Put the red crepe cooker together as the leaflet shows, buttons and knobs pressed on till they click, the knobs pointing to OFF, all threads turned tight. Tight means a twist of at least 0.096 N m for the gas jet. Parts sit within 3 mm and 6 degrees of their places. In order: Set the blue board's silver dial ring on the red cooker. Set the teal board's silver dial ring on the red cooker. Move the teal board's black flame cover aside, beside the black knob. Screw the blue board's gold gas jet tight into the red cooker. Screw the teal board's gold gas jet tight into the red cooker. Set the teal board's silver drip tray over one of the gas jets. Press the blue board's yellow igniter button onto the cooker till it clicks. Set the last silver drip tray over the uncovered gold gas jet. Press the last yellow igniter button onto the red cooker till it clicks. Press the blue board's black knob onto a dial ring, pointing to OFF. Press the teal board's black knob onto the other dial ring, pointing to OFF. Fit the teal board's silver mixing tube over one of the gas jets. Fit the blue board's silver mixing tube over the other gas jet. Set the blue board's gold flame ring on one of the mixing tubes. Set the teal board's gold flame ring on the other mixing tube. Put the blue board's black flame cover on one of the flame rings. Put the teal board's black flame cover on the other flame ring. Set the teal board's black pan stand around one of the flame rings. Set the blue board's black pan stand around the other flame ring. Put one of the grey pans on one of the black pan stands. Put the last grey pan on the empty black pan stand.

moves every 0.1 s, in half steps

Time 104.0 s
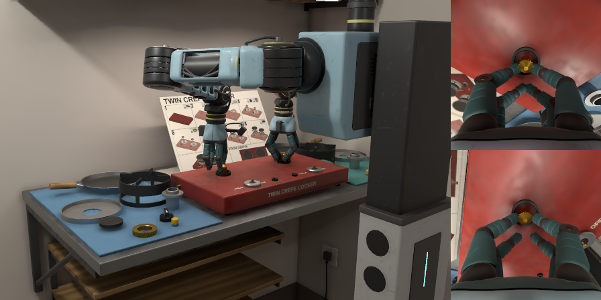C513 R548593629500600500590500457017t519483631i519516630m481515630r481486630e624543636 L494594597500600500479500402011t519514630i519486630m481496627r481506627e467517529

Ri500502501m500499502 Li498529483
Rm500497501 Li498529483
Rt500510496i500487495m500488494r500512494 Li498529483
Rt500520491i500472486m500475485r500525485 Li498529483
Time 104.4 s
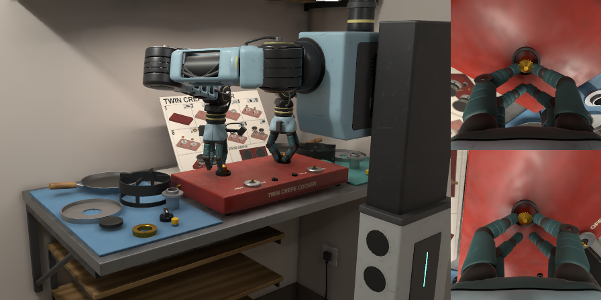C513 R548593629500600500590500457017t519483631i519516631m481511631r481489631e624543636 L494594597500600500479500402011t519514630i519486630m481496627r481506627e467517529

Rt500527486i500463477m500467477r500533476 Li498529483
Rm500473481r500527481 Li498529483
R500498500500514500500 Li498529483
R498498501500536500500 Li498529483
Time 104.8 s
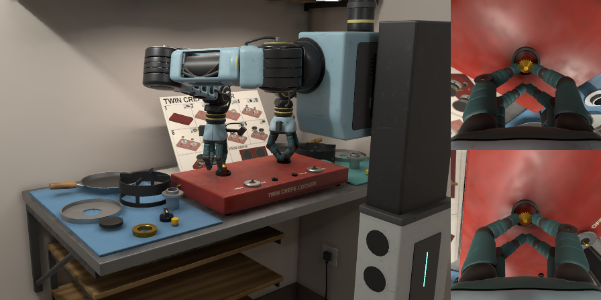C513 R548594629500600500589500454013t518485630i519514630m481505627r481495627e624543636 L494594597500600500479500402011t519514630i519486630m481496627r481506627e467517529

R493498505500570500500 Li498529483
R491498510501602502500 Li498529483
R491498515500624500500 Li498529483
R494498516500636500500 Li498529483
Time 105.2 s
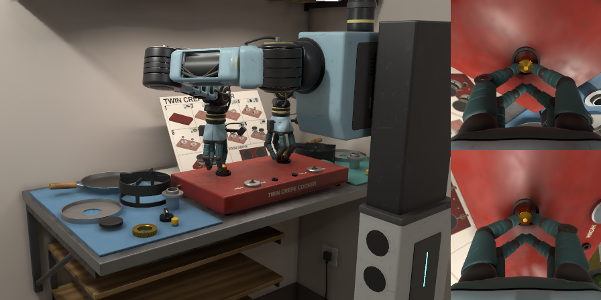C513 R545594631500600499551499414012t517486630i519513630m481505627r481495627e622545635 L494594597500600500479500402011t519514630i519486630m481496627r481506627e467517529

R500498522502640499500 Li498529483
R507498523502642499500 Li498529483
R514498524502642499500 Li498529483
R523498523499644498500 Li498529483
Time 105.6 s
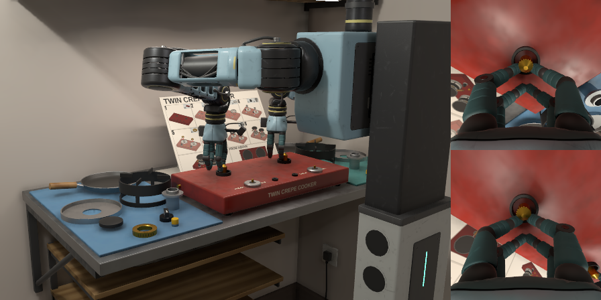C513 R543594635499600500475500403002t517490628i519508628m481505627r481495627e621548633 L495594597500600500479500402011t519513630i519486630m481496627r481506627e467517529

R527496517499630498500t502520489i500471481m500475483r500525483 Li498529483
R526496511499606498500 Li498528483
R519496505501572497500t502513494i500478486m500477486r500523485 Lt500487495i498524486m500515491r500485492
R515496500501540497500t502511495i500480488m500479487r500521487 Lt500493498i498516492m500507496r500493497
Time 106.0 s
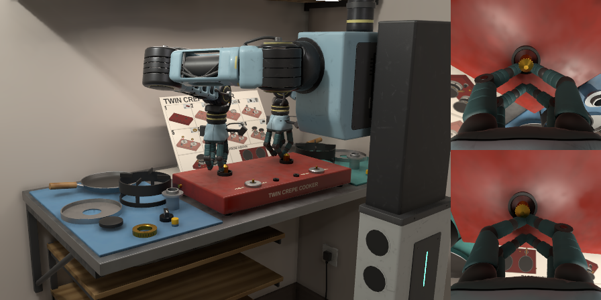C513 R546594638499600500426500433000t517495627i519505627m481505627r481495627e622551632 L495594597500600500479500402010t519513630i519487630m481495627r481506627e467517529

Rt502492504i500506503m500506503r500494503 Lt500495499i498513494m500504498r500496499
Rt502498501i500496499m500496499r500504499 Li498513494
Rt502504498i500487494m500488494r500513494 Lt500494498i498513494
Rt502505498m500486493 Lt500493497i498515493m500506497r500493497
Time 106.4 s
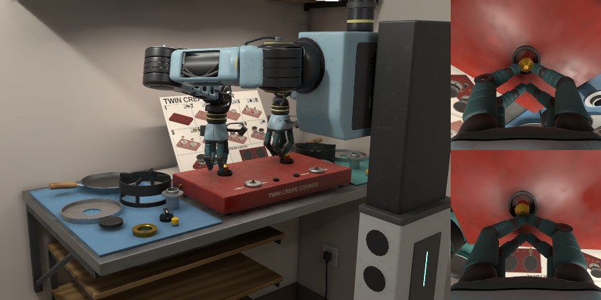C513 R546593638500600500423500436000t517495627i519506628m481506628r481495628e622551632 L495594597500600500480500402011t519514631i519486630m481495628r481507628e467517529

R510500492t501492504i500506503m500506503r500494503 Lt500490496i498518491m500510495r500490495
Rt501490505i500506503 Lt500493498i498515494m500506497r500494497
Lt500494498i498513494m500505498r500495498
R507500495t502479503i500513501m500513501r500486501 Lt500493498i499515493m500506497r500494497
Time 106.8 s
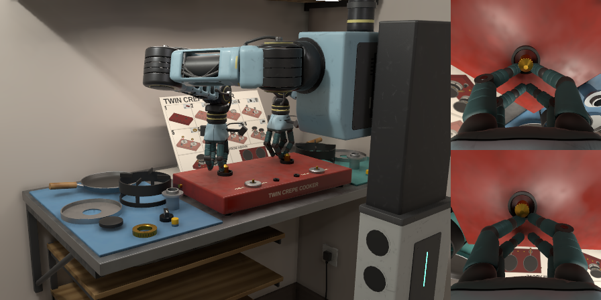C513 R546593637500600500423500436006t517489631i519511631m481511631r481489631e622551632 L495594597500600500480500402011t519514630i519486630m481494628r481507628e467517529

R503500497t502477502 Lt500491497i499518492m500509496r500491496
R497500499t502482500 Lt500489496i499521490m500512494r500488494
Rt501495499r500496500 Lt500487495i499524488m500515492r500486492
R499500498500492500500t500505499 Lt500486494i499526486m500517490r500483491
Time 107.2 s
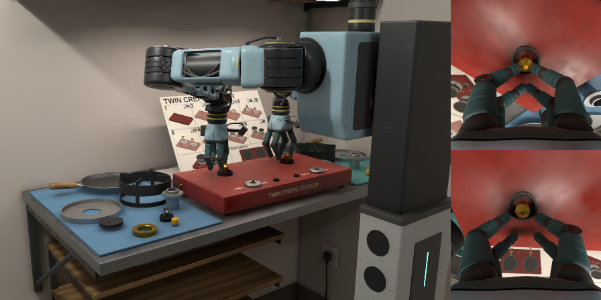C513 R546594637501600500423500436036t519470631i519522631m481521631r481478631e622551631 L495594597500600500480500402010t519513630i519486630m481495628r481506628e467517529

R505498491501478502500t499508499 Lt500485493i499528484m500518489r500482489
R508498488501466502500t499507500 Li499527484
R510498483500456500500 Li499526485m500517490r500483490
R510498483500456500500 Lt500486494i499526485
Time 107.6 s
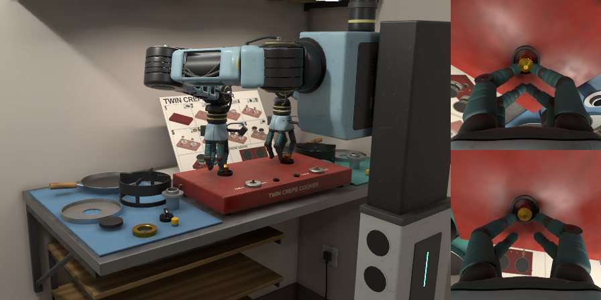C513 R547594636500600500437500422028t518478631i519522631m481522631r481478631e623551632 L495594597500600500480500402010t518513630i519487630m481495628r481506628e467517529

R511498485500460500500 Li499527485
R508498488500470500500 Li499527485
R505498491500482500500 Li499527485
Li499527485
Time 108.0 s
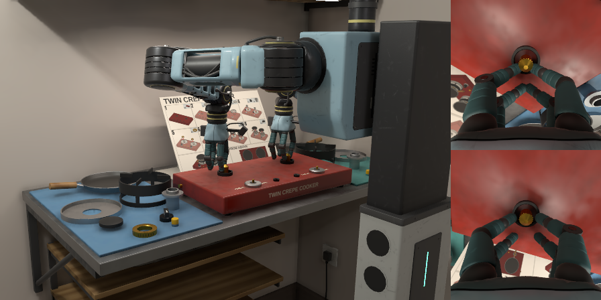C513 R548593634500600500450500413028t518478631i519522631m481522631r481478631e624550632 L495594597500600500480500402010t518513630i519487630m481495628r481506628e467517529

R501500497 Li499526485
Rt500506500i500490500m500490500r500505500 Li499526485
Li499526485
Rt500506500i500495500m500495500r500505500 Li499526485
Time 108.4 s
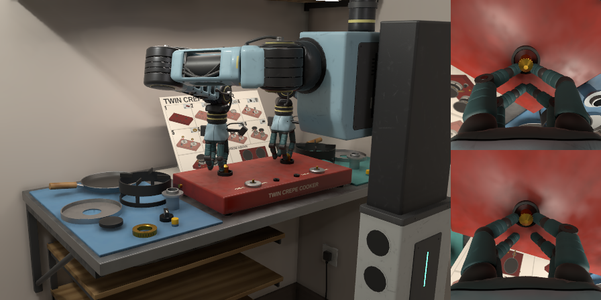C513 R548593634500600500451500413018t518483631i519517632m481514631r481482631e624550632 L495594597500600500480500402010t518513630i519487630m481495628r481506628e467517529

Rt500506500i500500499m500496500r500505500 Li499526485
Rt500501499i500501499r500505500 Li499526485
Rt500504498i500493497m500495498r500505498 Li499526485
Rt500511495i500479492m500484493r500515493 Li499526485
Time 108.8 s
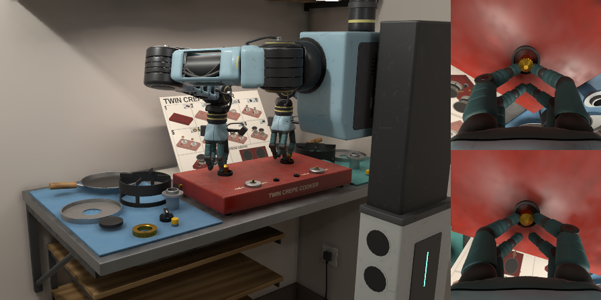C513 R548594634500600500451500413017t518485631i519517631m481511630r481487630e624550632 L495594597500600500480500402010t518513630i519487630m481495628r481506628e467517529

Rt500519492i500469486m500475486r500524487 Li499526485
R501498497500506500500t500521490i500467483m500475485r500524486 Li499526485
R503498501500520500500t500521490m500480487 Li499526485
R505498502500532500500 Li499526485
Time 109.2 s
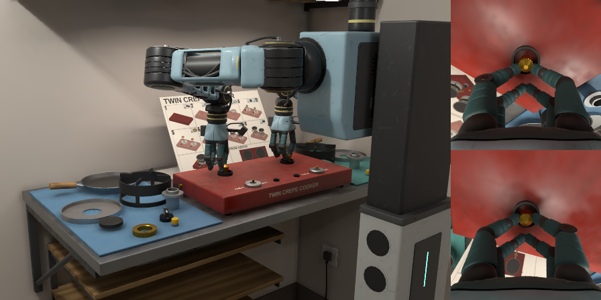C513 R549594635500600500446500416014t518485631i519515631m481504627r481494627e624550632 L495594597500600500480500402010t518513630i519487630m481495628r481506628e467517529

R506498504500542500500 Li498526485
R506498504500544500500 Li498526485
R505498502500542500500 Li498526485
R505498502502536499500 Li498526485
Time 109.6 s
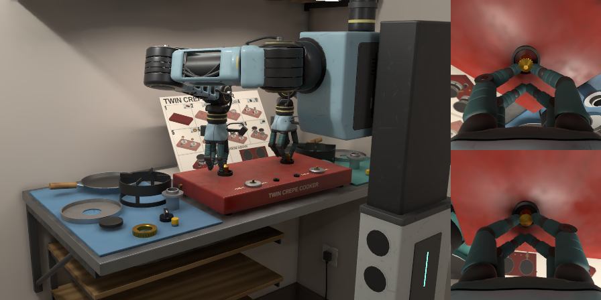C513 R549594635500600499428499431013t517486630i519515631m481504627r481494627e625551632 L495594597500600500480500402010t518513630i519487630m481495628r481506628e467517529

R504498500502530499500 Li498526485
R503498501502520499500 Li498526485
R502498499500512500500 Li498526485
Lt500488495i498523488m500514492r500486492
